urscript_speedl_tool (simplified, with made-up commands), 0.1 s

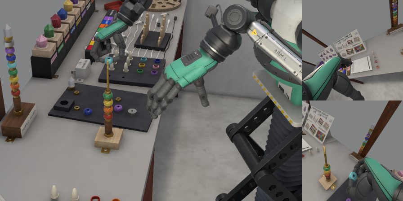R -105 735 1323, 5 94 -34, -98 -1 -18, 11, tips 18 28 107, 17 64 108, 6 45 63, -10 42 56, -22 42 51. L 79 576 868, 0 100 0, 97 0 23, 96, tips 15 12 123, 21 -106 124, 4 -106 125, -13 -107 122, -28 -104 102. Base. Camera 1751, 2 55 84, 100 -4 0

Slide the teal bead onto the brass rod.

right: speedl(in_tool([0.197, 0.032, -0.108, 0.00, 0.00, 0.00]), a=5)
right: rq_move(255)
right: set_thumb([0.000, 0.000, 0.000])
right: set_index([0.000, 0.000, 0.000])
right: set_middle([0.000, 0.000, 0.000])
right: set_ring([0.000, 0.000, 0.000])
right: set_little([0.000, 0.000, 0.000])
left: speedl(in_tool([0.000, 0.000, 0.000, 0.00, 0.00, 0.00]), a=5)
left: rq_move(0)
left: set_thumb([0.000, 0.000, 0.000])
left: set_index([0.000, 0.000, 0.000])
left: set_middle([0.000, 0.000, 0.000])
left: set_ring([0.000, 0.000, 0.000])
left: set_little([0.000, 0.000, 0.000])
set_base([0.000, 0.000, 0.00])
